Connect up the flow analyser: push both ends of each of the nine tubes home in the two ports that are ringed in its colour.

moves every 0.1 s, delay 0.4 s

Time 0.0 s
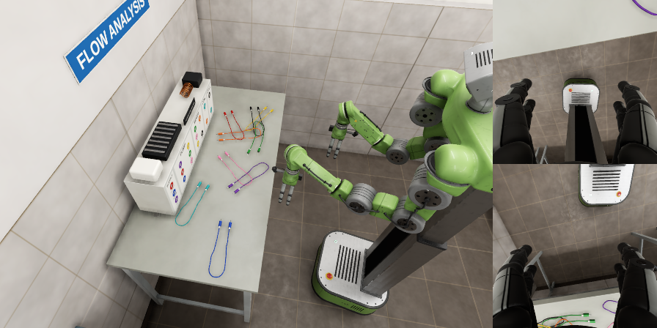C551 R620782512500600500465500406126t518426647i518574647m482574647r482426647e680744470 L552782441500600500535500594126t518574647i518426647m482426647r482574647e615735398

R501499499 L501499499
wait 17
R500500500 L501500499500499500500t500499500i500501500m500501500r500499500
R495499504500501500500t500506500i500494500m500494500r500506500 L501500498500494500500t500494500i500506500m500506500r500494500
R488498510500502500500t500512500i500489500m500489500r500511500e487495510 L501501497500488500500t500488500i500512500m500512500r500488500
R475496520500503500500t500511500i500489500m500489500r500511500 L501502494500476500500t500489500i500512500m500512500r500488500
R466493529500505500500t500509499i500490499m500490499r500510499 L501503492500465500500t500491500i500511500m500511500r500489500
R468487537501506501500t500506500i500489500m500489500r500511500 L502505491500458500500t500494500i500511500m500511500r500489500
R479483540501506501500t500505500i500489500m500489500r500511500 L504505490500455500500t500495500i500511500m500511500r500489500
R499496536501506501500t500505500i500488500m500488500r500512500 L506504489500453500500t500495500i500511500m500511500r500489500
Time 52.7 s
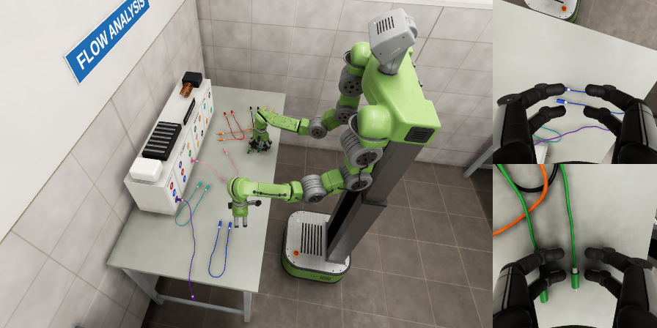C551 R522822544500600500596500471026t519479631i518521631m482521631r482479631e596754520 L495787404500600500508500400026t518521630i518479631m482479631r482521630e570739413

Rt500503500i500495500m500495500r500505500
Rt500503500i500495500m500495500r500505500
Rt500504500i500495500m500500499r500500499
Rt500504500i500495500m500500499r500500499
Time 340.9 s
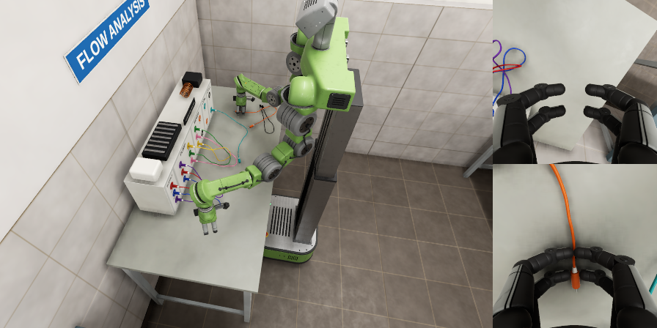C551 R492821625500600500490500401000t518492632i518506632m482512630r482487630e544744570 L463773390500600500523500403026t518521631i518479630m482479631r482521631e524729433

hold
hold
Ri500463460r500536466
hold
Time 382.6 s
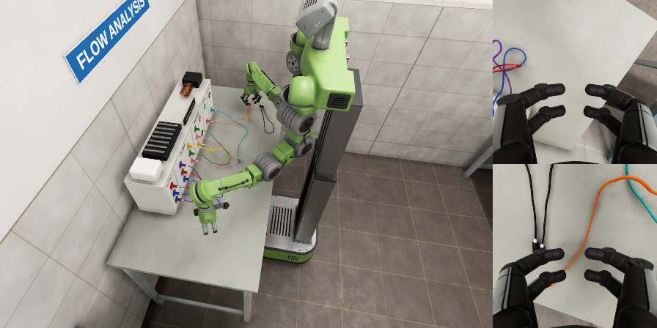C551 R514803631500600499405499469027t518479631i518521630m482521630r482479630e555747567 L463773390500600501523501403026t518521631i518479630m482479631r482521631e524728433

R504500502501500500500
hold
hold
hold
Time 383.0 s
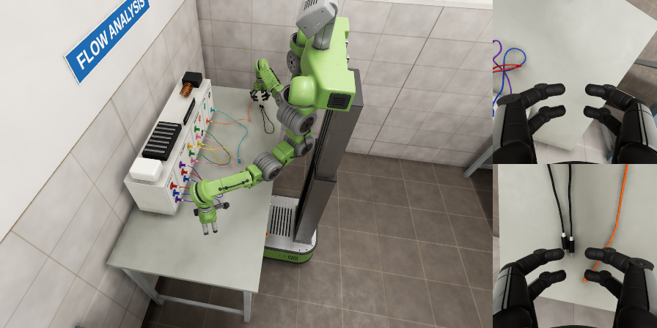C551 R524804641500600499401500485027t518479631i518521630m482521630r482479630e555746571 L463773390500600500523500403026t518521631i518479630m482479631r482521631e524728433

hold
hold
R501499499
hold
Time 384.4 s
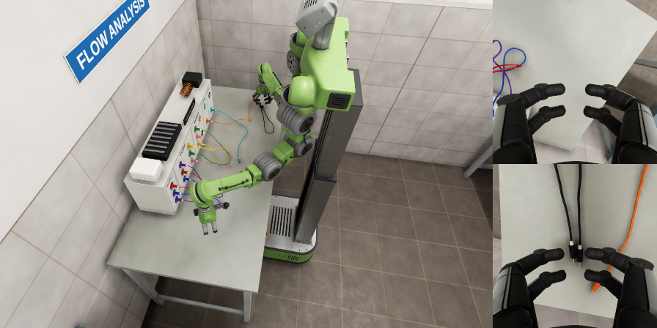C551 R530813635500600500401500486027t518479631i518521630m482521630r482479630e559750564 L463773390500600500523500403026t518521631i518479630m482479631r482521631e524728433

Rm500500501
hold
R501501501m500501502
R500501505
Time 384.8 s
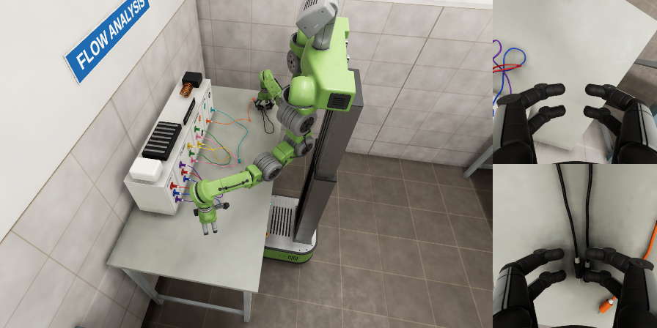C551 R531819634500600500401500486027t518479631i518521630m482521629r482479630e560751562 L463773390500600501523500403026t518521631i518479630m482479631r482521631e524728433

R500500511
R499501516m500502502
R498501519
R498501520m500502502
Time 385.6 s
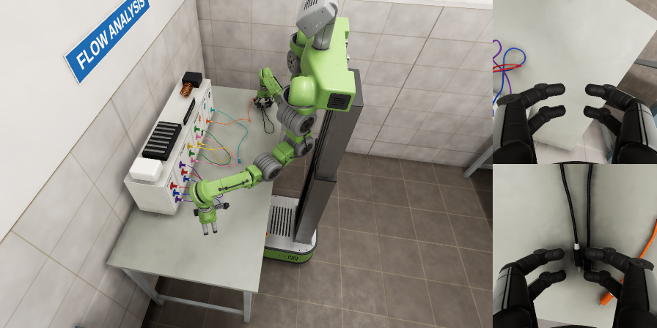C551 R530819641500600500401500486027t518479631i518521630m482520630r482479630e557750570 L463773390500600501523501403026t518521631i518479630m482479631r482521631e524728433

R498501519
R499501518m500503502
R500500515i500499500
R500495509m500503502
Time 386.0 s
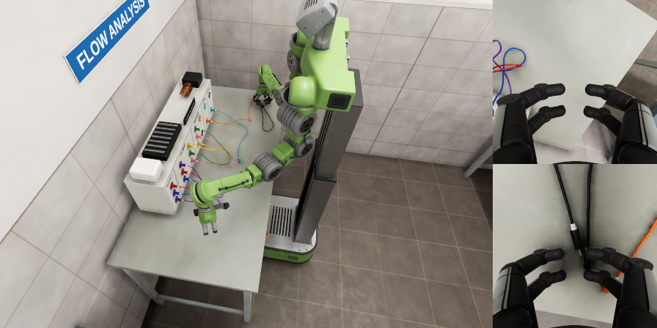C551 R529819649500600500401500486027t518479631i518521630m482520631r482479630e555748578 L463773390500600501523501403026t518521631i518479630m482479631r482521631e524728433

R499486504m500503502
R494473504m500501500
R489465505m500499498
R488469505i500501500m500498498
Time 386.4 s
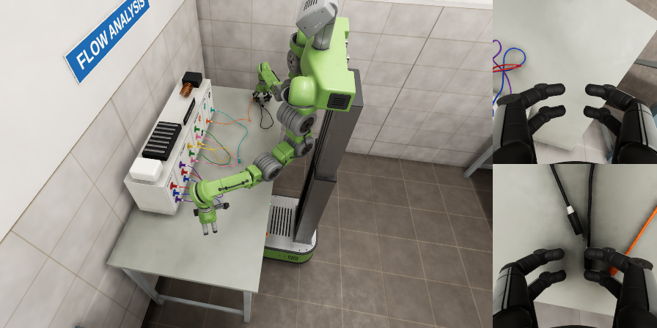C551 R528818656500600500401500486026t518479631i518521631m482522632r482479630e553746583 L463773390500600500523500403026t518521631i518479630m482479631r482521631e524728433

R490480504
R494491503
hold
hold
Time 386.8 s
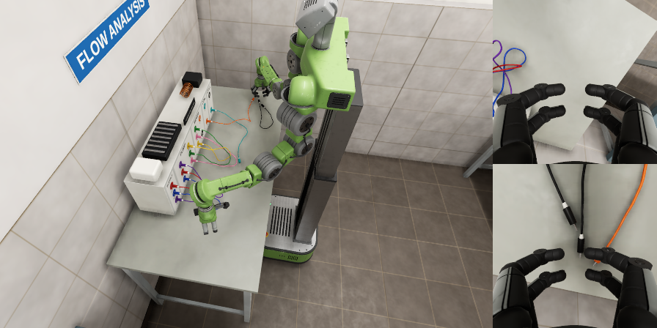C551 R524806658500600500401500486026t518479631i518521631m482522631r482479630e551743585 L463773390500600500523500403026t518521631i518479630m482479631r482521631e524728433

hold
hold
hold
R501499499
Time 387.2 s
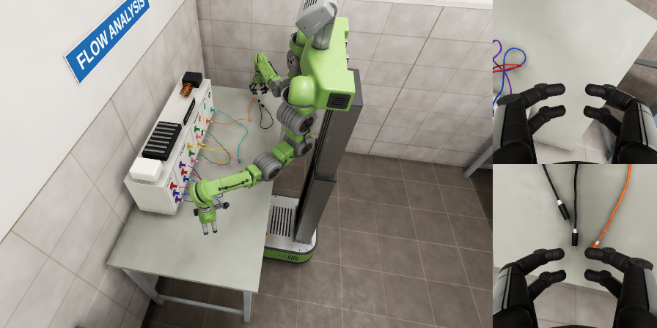C551 R522804658500600500401500486027t518479631i518521631m482521631r482479630e550742587 L463773390500600500523500403026t518521631i518479630m482479631r482521631e524728433

R501499499
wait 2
R501506495500501500500t500502499i500497499m500497499r500503499
R502515489500503500500t500508497i500488495m500488495r500512495
R503528484500505500500t500503499i500496498m500496498r500504498
R503536483500505500500t500508496i500488494m500488494r500512494
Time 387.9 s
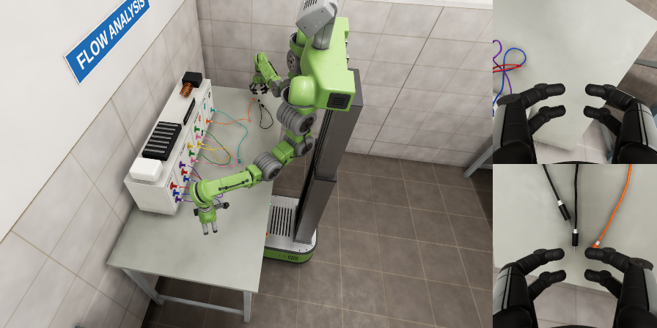C551 R523804658500600500401500486027t518479631i518521631m482521631r482479630e550742586 L463773390500600500523500403026t518521631i518479630m482479631r482521631e524728433

R502534488t500497502i500505503m500505503r500495503
R501525494
R501512498501501501500
R501504498
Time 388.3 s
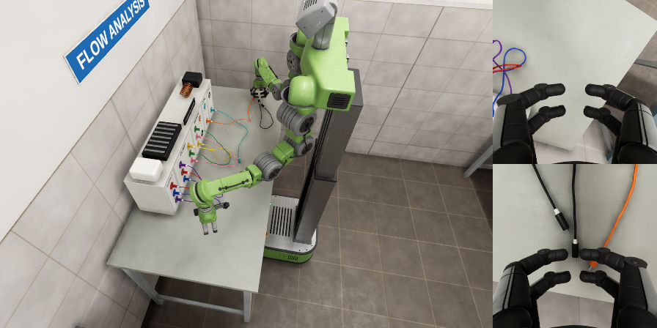C551 R523816652501600499400501492010t518486628i518512626m482512626r482489626e552746582 L463773390500600500523500403026t518521631i518479630m482479631r482521631e524728433

R501500495
R501499491
R501500489
R501500490
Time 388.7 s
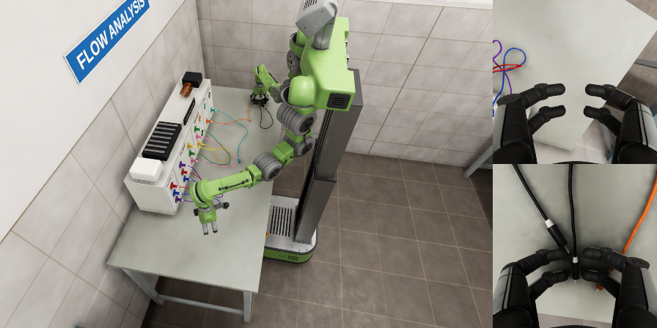C551 R523821651500600500400500493022t518481631i518519630m482518631r482482630e552748580 L463773390500600500523500403026t518521631i518479630m482479631r482521631e524728433

R500499494
hold
R501500500
hold
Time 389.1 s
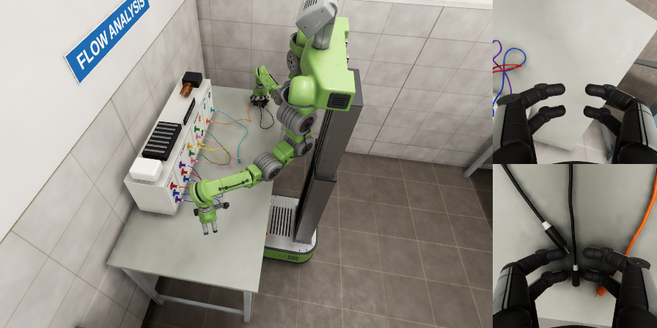C551 R523821648500600500400500493022t518481631i518519631m482519631r482481630e553749577 L463773390500600500523500403026t518521631i518479630m482479631r482521631e524728433

hold
hold
hold
Rt500507500i500495500m500495500r500505500
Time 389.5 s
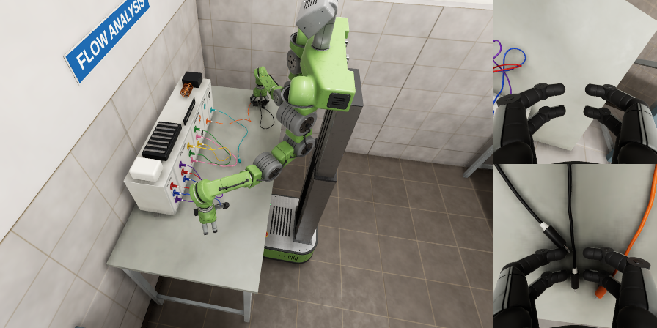C551 R523822647500600500400500493022t518481631i518519631m482519631r482481630e553749577 L463773390500600500523500403026t518521631i518479630m482479631r482521631e524728433

hold
Ri500495500m500495500r500505500
Rt500503500i500495500m500495500r500505500
Rt500502500i500495500m500495500r500505500
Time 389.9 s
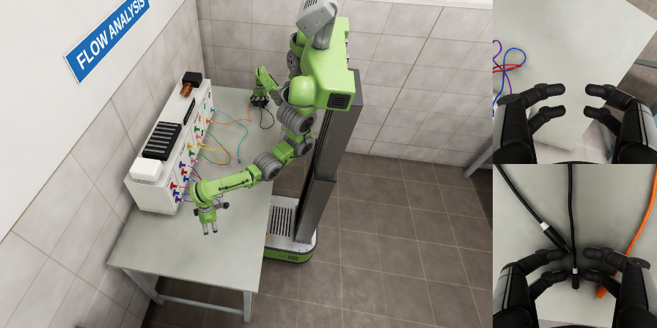C551 R523822647500600500400500493020t518482631i518518631m482518631r482482630e553749577 L463773390500600500523500403026t518521631i518479630m482479631r482521631e524728433

Rt500503500i500495500m500500499r500499500
Rt500503500i500495500r500499500
Rt500504500i500495500m500500499
Rt500504500i500495500
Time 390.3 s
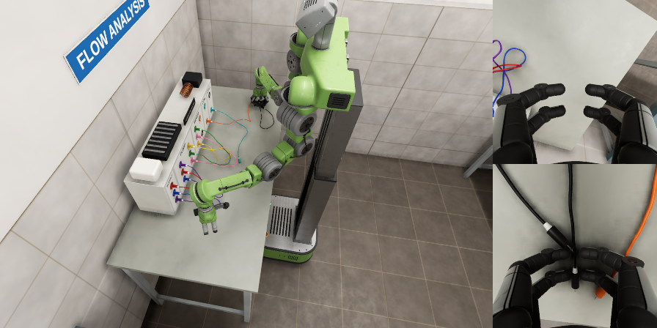C551 R523822647500600500400500493008t518488631i518512631m482513631r482487631e553749577 L463773390500600500523500403026t518521631i518479630m482479631r482521631e524728433

Rt500504499i500494499
Rt500505499i500494499
Rt500501498i500498498r500502499
Rt500512491i500482487m500483490r500518489
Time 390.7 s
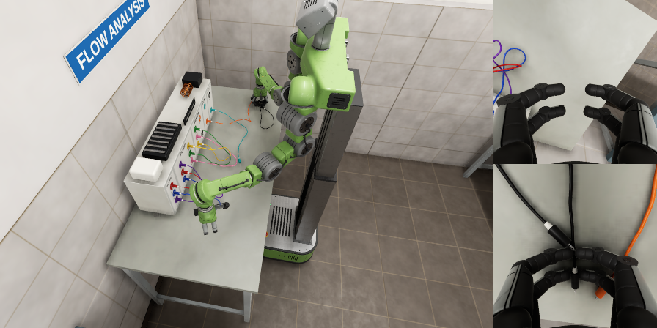C551 R523822647500600500400500493000t518492631i518507631m482514630r482486631e553749577 L463773390500600500523500403026t518521631i518479630m482479631r482521631e524728433

Rt500522480i500469470m500469475r500531474
Rt500527473i500463457m500464463r500536463
Ri500463459m500465466r500535466
Rm500465467
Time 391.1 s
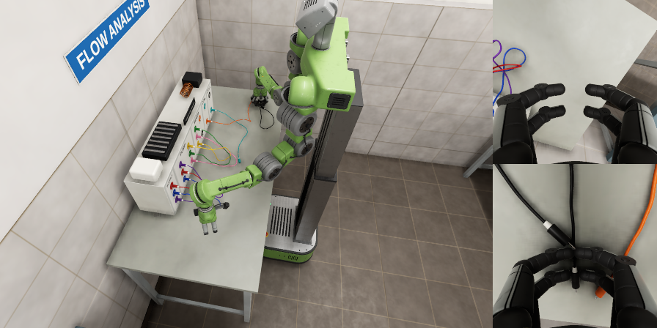C551 R523822647500600500400500493000t518492631i518507631m482512630r482488630e553749577 L463773390500600500523500403026t518521631i518479630m482479631r482521631e524728433

Rt500526475i500462459r500536467
Rm500464467
Rt499526475
Rr500536466
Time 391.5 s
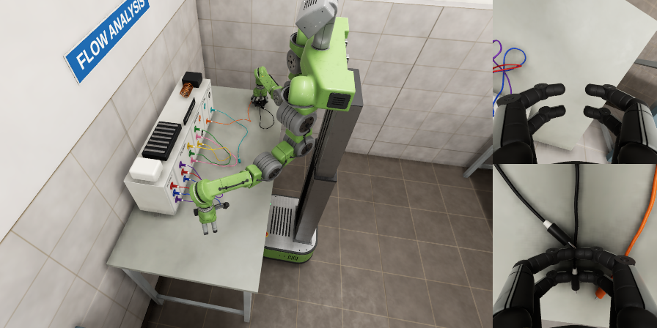C551 R523822647500600500400500493000t519494630i518507631m482511628r482489628e553749577 L463773390500600500523500403026t518521631i518479630m482479631r482521631e524728433

hold
hold
hold
hold
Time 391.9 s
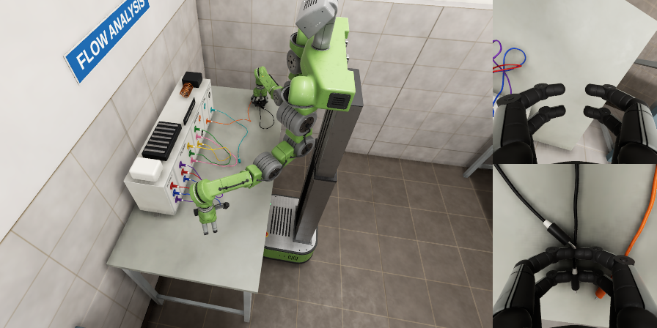C551 R523822647500600500400500493000t519494630i518506630m482511629r482489629e553749577 L463773390500600500523500403026t518521631i518479630m482479631r482521631e524728433

hold
hold
hold
hold
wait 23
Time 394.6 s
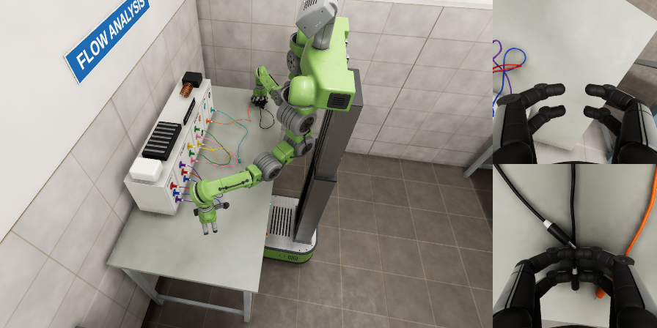C551 R523822647500600500400500493000t519494631i518506631m482511629r482489629e553749577 L463773390500600500523500403026t518521631i518479630m482479631r482521631e524728433

hold
hold
hold
hold
hold
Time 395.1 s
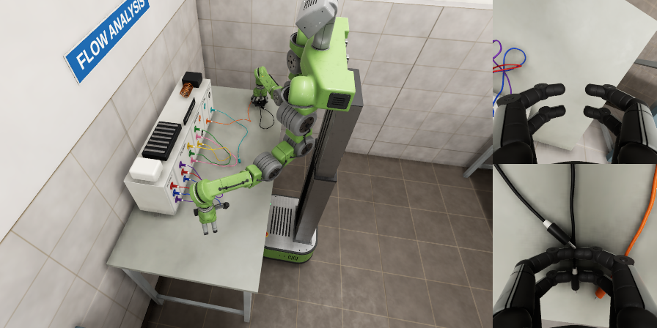C551 R523822647500600500400500493000t519494631i518506631m482511629r482489629e553749577 L463773390500600500523500403026t518521631i518479630m482479631r482521631e524728433

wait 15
Rt499527473
hold
hold
hold
hold
R501492498
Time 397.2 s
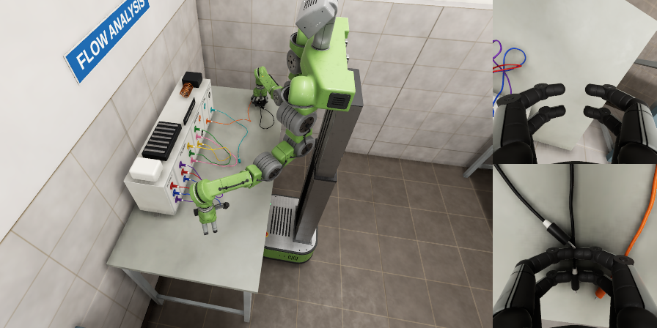C551 R523822647500600500400500493000t519494631i518505630m482511629r482489629e553749577 L463773390500600500523500403026t518521631i518479630m482479631r482521631e524728433

R500483496500499500500e501494496
R498469488500497500500
R495459479500493500500
R487454472500488500500
R478454469500483500500
R467460470500481500500
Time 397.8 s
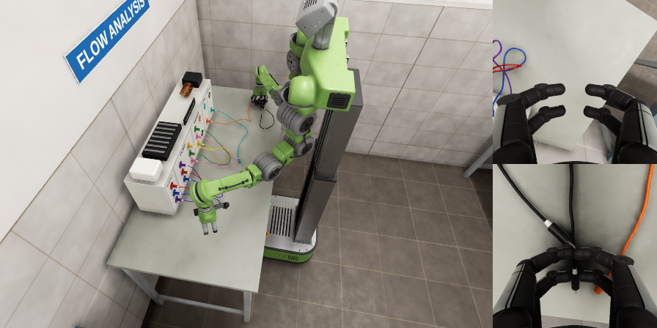C551 R523817646500600501400500492000t519494632i518505630m482511629r482489629e554747574 L463773390500600500523500403026t518521631i518479630m482479631r482521631e524728433

R459469471500481500500
R453478469499481500500
R453485466499481500500
R455491462500481501500
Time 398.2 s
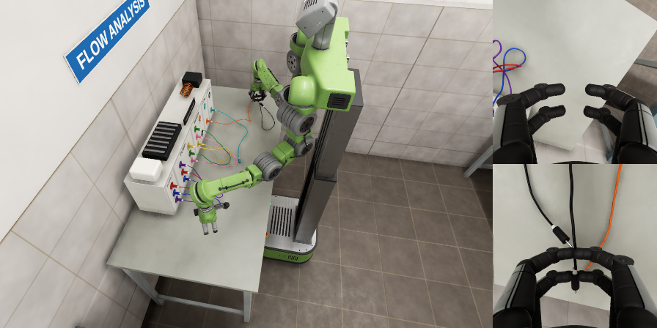C551 R517799635500600502404500474000t519494631i518505630m482511629r482489629e554745567 L463773390500600500523500403026t518521631i518479630m482479631r482521631e524728433

R459494458500481501500
R462495453500481501500
R465495451500481501500
R468496450500481501500
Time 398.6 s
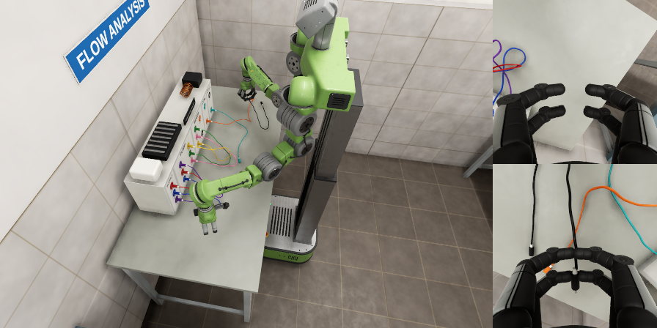C551 R497790622500600502414501449000t519494631i518505630m482511629r482489629e549742565 L463773390500600500523500403026t518521631i518479630m482479631r482521631e524728433

R470498449499481501500
R474502447499481501500
R477506445500481501500
R482510445500482502500
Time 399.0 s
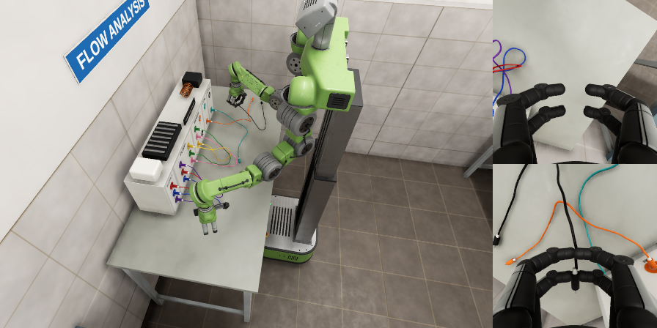C551 R481788602499600503431501427000t519494631i518505630m482511629r482489629e546742560 L463773390500600500523500403026t518521631i518479630m482479631r482521631e524728433

R485515444499482502500t500527473
R486521447499481501500
R483526452499482501500
R475530466499486501500
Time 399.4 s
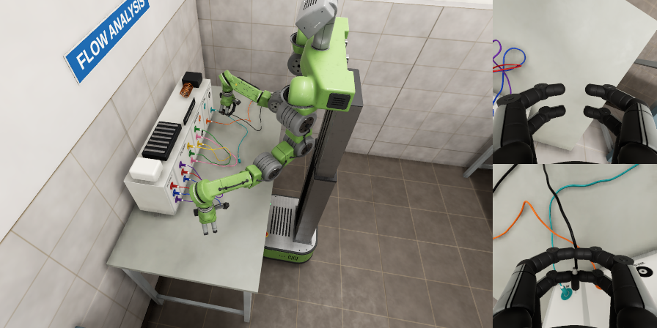C551 R470790580498600503454501411000t519494631i518505630m482511629r482489629e544743554 L463773390500600500523500403026t518521631i518479630m482479631r482521631e524728433

R468531480499490501500
R472524493i500463458
R482516500499498501500
R492507502
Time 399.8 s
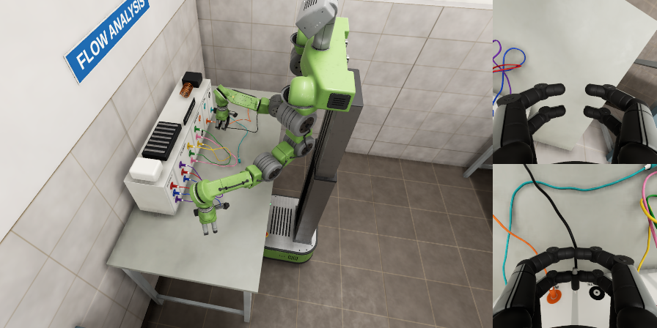C551 R463799558496600502478501402000t519494632i518506631m482511629r482489629e541746550 L463773390500600500523500403026t518521631i518479630m482479631r482521631e524728433

hold
R502499502
hold
R501500501500500501500
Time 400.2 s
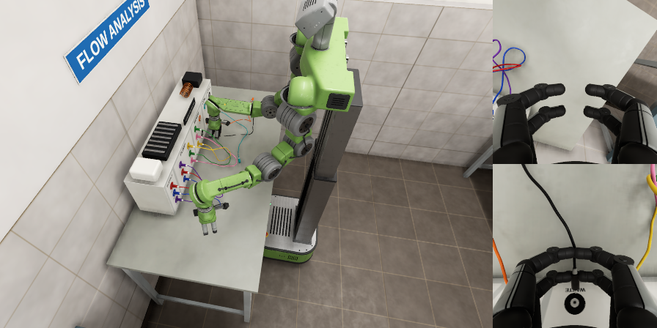C551 R453808555496600501485500401000t519495632i518506631m482511629r482489629e533746550 L463773390500600500523500403026t518521631i518479630m482479631r482521631e524728433

hold
hold
hold
hold
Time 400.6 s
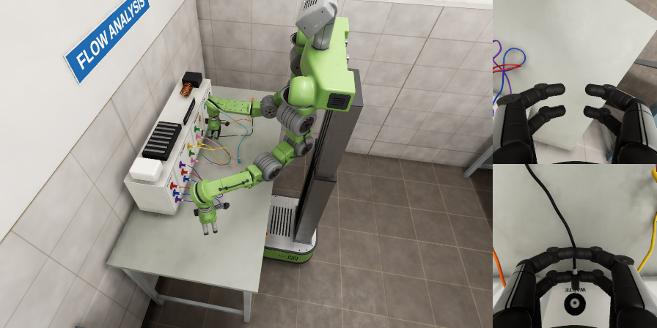C551 R453808555495600501485500401000t519495632i518506631m482511629r482489629e533746550 L463773390500600501523501403026t518521631i518479630m482479631r482521631e524728433

hold
hold
hold
hold
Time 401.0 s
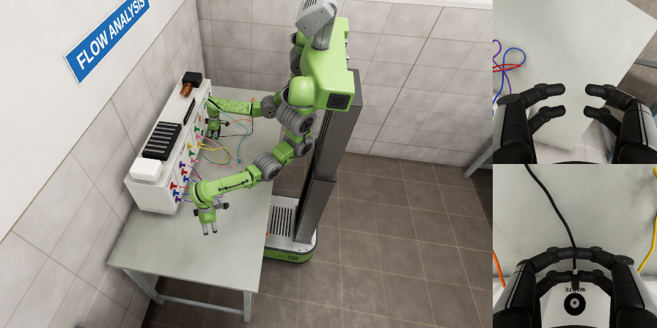C551 R453809555495600501485500401000t519495632i518506631m482511629r482489629e533746550 L463773390500600501523501403026t518521631i518479630m482479631r482521631e524728433

hold
hold
hold
hold
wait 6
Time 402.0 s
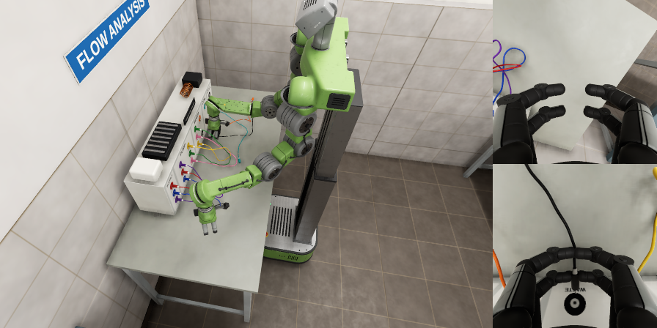C551 R453808555495600501485500401000t519495632i518506631m482511629r482489629e533746550 L463773390500600501523501403026t518521631i518479630m482479631r482521631e524728433

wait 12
R495500502500501498500
R489500503500501497500
R487499504
R489499503
R493499502
R496499501
R497498501500500502500
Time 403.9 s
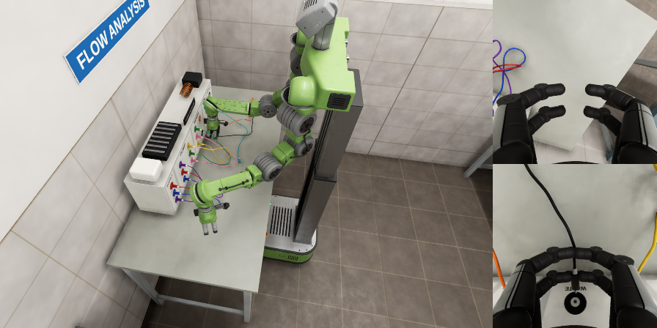C551 R450809556498600501484500401000t519495632i518506631m482511629r482489629e528744550 L463773390500600501523501403026t518521631i518479630m482479631r482521631e524728433

R495496502500500504500
R493495502501500506500
R489494503501500507500m500464466
R485494503501500506500
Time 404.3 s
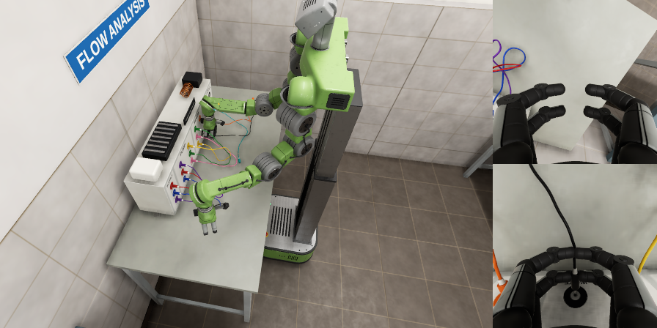C551 R447809556498600501484500401000t519495632i518506631m482511629r482489629e526743551 L463773390500600501523501403026t518521631i518479630m482479631r482521631e524728433

R483495503
R484494503501499503500m500464465
R483493504r500537465
R482493504
